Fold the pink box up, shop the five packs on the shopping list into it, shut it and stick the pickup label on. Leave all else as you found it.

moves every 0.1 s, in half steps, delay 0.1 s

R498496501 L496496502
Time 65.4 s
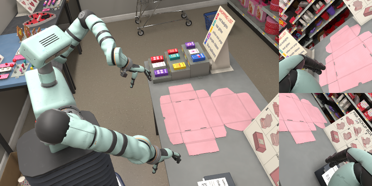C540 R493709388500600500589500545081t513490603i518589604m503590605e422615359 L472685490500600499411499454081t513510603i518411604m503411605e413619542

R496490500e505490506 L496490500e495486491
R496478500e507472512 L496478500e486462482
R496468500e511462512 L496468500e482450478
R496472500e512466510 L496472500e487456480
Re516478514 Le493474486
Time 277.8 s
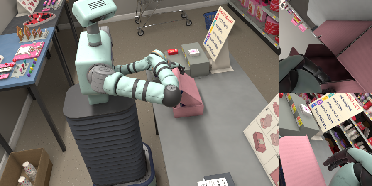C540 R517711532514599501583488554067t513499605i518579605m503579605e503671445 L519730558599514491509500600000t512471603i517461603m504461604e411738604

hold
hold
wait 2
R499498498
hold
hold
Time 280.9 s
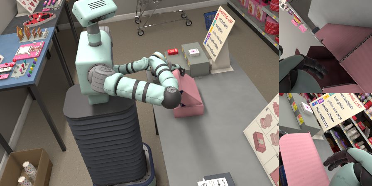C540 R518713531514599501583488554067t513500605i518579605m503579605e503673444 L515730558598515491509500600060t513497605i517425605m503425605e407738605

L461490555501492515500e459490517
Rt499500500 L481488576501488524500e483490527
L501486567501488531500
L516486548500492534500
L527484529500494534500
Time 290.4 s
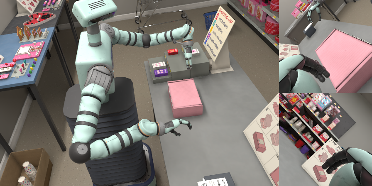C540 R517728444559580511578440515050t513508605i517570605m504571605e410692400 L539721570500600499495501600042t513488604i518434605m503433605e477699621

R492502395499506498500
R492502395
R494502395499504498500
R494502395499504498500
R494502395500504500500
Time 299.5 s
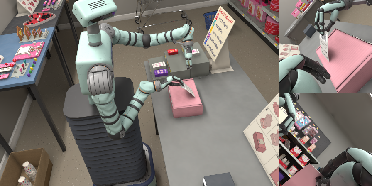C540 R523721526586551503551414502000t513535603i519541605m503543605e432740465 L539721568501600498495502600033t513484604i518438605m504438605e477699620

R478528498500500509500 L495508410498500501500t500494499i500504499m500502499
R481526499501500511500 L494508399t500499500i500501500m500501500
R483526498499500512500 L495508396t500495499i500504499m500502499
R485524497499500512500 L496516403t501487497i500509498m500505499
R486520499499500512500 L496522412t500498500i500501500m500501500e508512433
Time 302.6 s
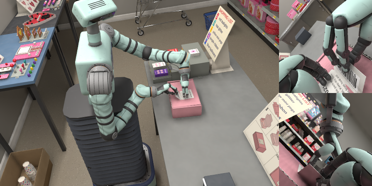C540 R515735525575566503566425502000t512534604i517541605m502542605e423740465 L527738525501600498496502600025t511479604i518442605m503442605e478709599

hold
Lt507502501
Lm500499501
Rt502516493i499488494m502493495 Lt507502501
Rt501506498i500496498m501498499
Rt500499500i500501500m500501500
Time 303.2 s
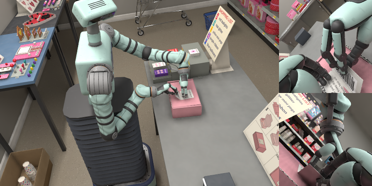C540 R515735525575566503566425502000t512534604i517541605m502542605e423740465 L526738525500600498496502600025t513479604i518442605m503442605e478710599

Rt500499500i500501500m499501500 Lt506503500
Rt500498500i500502500m499502500
R498498501t500498500i500502500m499503500
Rt500494500i500507500m500507500 Lm500498501
Rt501488500i500512500m500511500 Lt503502501
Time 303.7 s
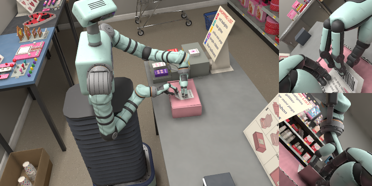C540 R515735526575566503566425502000t512531604i517543605m502545605e423740465 L526738525500600497496503600026t516480604i518442605m503442605e478710599

Rt501487500m501509500 Lt502502501
Rt502489500
Rm501502501 Lt501502501m501497501
Lt500502501
R496496500m501500500
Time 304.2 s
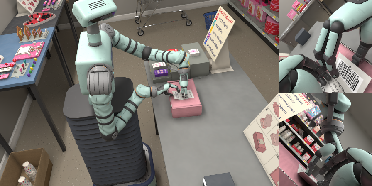C540 R516736525575566503566424502023t512520604i517555605m503556605e423740465 L526738525500600498496502600026t515480605i518442605m504442605e478710599

R494494501 Lt500503501
R489492501 Lt499503500
R485492501t502498501
R479492500 Lt498502500
R475492500t501500500 Lt497502500
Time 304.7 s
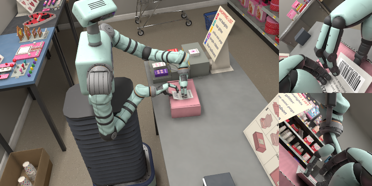C540 R514735525576566503565424502025t514517605i517555605m503555605e422740465 L526738525500600498496502600027t516481605i518442605m504440605e478710599

R472492499t499503500 Lt496502500m499499500
R475496495t499506500
R478496489e486498482 Lt497501500m499500500
R485490467e489496465 Lt498494499i500503499m500502499
R494482442 L498508501t499488498i500507499m500504499
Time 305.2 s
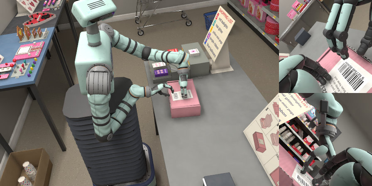C540 R507733523575566503566425502021t513522605i517555605m503555605e417739463 L526738525500600497496503600027t515480604i518442605m503440605e478710599

R505480420501498497500 L494508501t500482495i500510497m500506498
R516478406501494493500t499500500 L487508498t500484496i500508498m500505499
R524478399500492491500e508468392 L477506494t499505501i500494501m500498501
R529478401501490488500e515460391 L468502494i500490503m500495503
R529480413501490488500e510456407 L464502496i500488503m500493503
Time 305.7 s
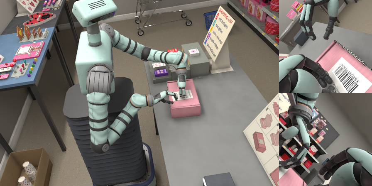C540 R511728500578562508562422505020t513523605i517555605m503555605e416734441 L523738525500600497496503600010t513469602i518448604m503445603e476711601

R524484429500492491500e506460429 L464504501t500511502m500494502
R513490461 L468504503t501509502
R503494489499500498500 L474506502t502508501
L480506501t503507502i500501500m501498501
L483506502i500502500m501499501
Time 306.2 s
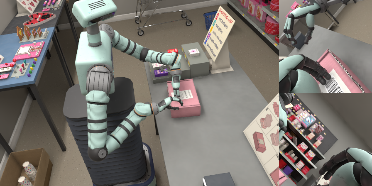C540 R516725487581558512557418508020t513523605i517555605m503555605e417726425 L515738524501600498496502600029t510481604i518439606m503439606e474714603

Lt505504502
Lt506503501m500501500
Lt507502501
Lt508502500m500502500
Lt508501500
Lt509501500m500502499
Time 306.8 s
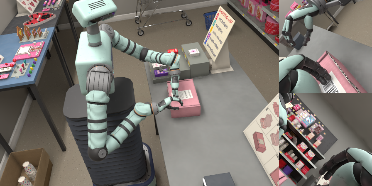C540 R516725487581558512557418508020t513523605i517555605m503555605e417726425 L514738524500600498497502600030t510482605i518441606m504440606e473714604

R499498503 Lt507500500
Lt506499500
hold
R498498501 Lt505499500
Lt505499500
Lt505498500
R497494490t500495499i500506500m500506500 L496496500t505505500i500494500m500494500
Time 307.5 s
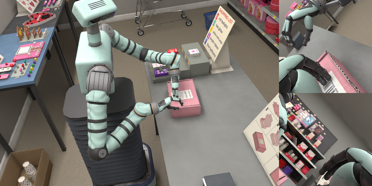C540 R516726488581558512557418508020t513523605i517555605m503555605e417726426 L514738524500600498497502600028t513482604i518441606m504441605e473714604

R498490470t500489499i500512500m500511500 L496476500t505512500i500488500m500488500
R498486445t500484500i500516500m500515500 L499460516t500517500i500484500m500484500
R497482422t500484500i500515500m500515500e476448447 L505456540t496512500
R495478414e471440445 L509460563t495506500
R495478414e467442454 L512466579
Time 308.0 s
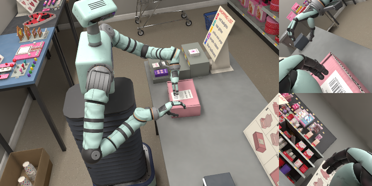C540 R516723476581558512557419508049t512508604i517571605m503570605e414719417 L514732528500600498496502600057t516496605i518426606m504427605e475711608

R498482427e470454468 L515470589
R498486445m500501500e477468483 L514470592
R499490464e485482492 L514470592
Re495494498 L515472589
L515472585
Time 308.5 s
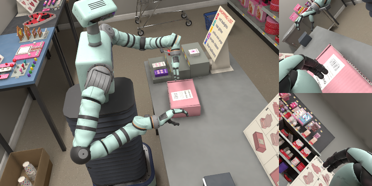C540 R516719458581558512557419508060t512503604i517575605m503575605e407707409 L518723551500600497496503600061t513498605i518424606m504425605e471704624

R498498501 L512474579e487480539
L510478567
L508484550
L505488531
hold
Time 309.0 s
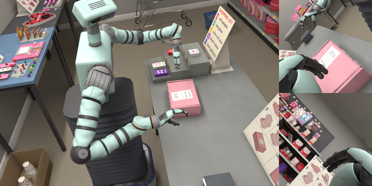C540 R516719458581558512557418508060t512503604i517575605m503575605e407707409 L522718571500600497496503600061t513497605i518424606m504425605e468699634

hold
hold
hold
hold
hold
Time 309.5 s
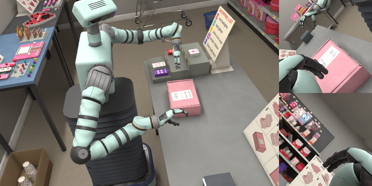C540 R516719458581558512557418508060t512503604i517575605m503575605e407707409 L522717572500600497496503600061t513498605i518424606m504425605e467698635

hold
hold
hold
hold
hold
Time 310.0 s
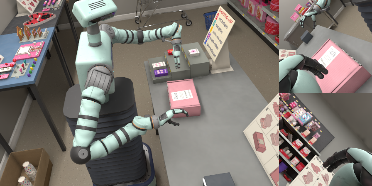C540 R516719458581558512557418508060t512503604i517575605m503575605e407707409 L522717572500600497496503600061t513497605i518424606m504425605e467698635

done
